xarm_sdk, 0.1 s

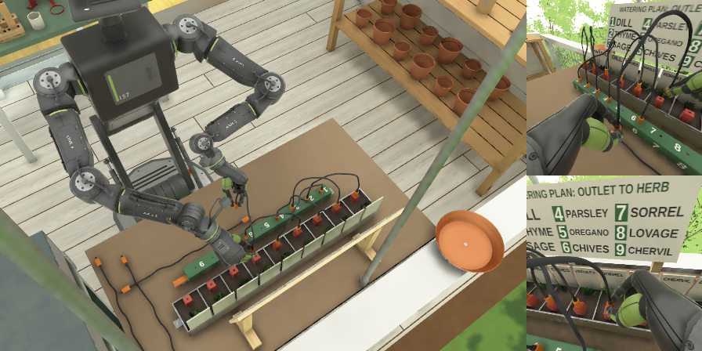R 689 46 936, 9 61 -78, 99 -14 0, 0, tips 15 36 124, 16 58 126, 6 45 63, -10 43 56, -22 42 51. L 516 101 913, 51 -32 -79, -54 -84 -1, 1, tips 16 -36 124, 16 -59 126, 6 -45 63, -10 -43 56, -22 -42 51. Base. Camera 1132 -247 2206, -43 31 -85, 56 83 3
right.set_servo_cartesian([689.1, 45.7, 936.1, -180.0, -38.3, 82.0])
right.set_gripper_position(3)
right.move_thumb(14.7, 36.0, 124.2)
right.move_index(15.7, 57.9, 126.0)
right.move_middle(6.4, 44.8, 62.8)
right.move_ring(-10.3, 43.2, 56.1)
right.move_little(-22.0, 42.1, 51.3)
left.set_servo_cartesian([516.2, 100.7, 912.9, -179.4, -37.5, -33.2])
left.set_gripper_position(8)
left.move_thumb(15.9, -35.7, 124.5)
left.move_index(15.5, -58.7, 126.3)
left.move_middle(6.4, -44.7, 63.1)
left.move_ring(-10.0, -42.9, 55.9)
left.move_little(-22.0, -42.0, 50.7)
base.move(0.0, 0.0, 0.0)

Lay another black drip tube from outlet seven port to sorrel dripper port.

right.set_servo_cartesian([696.5, 53.4, 926.6, -180.3, -38.2, 82.0])
right.set_gripper_position(0)
right.move_thumb(18.6, 64.7, 111.3)
right.move_index(22.0, 28.2, 111.2)
right.move_ring(-10.6, 42.7, 55.6)
right.move_little(-21.4, 41.3, 51.6)
left.set_servo_cartesian([519.6, 94.9, 912.7, -179.3, -37.4, -33.4])
left.set_gripper_position(0)
left.move_thumb(14.9, -51.8, 118.5)
left.move_index(18.0, -42.4, 120.6)
left.move_middle(6.4, -44.7, 62.9)
left.move_ring(-10.1, -43.2, 55.8)
left.move_little(-21.6, -42.0, 50.6)
base.move(-0.1, 0.3, 0.0)
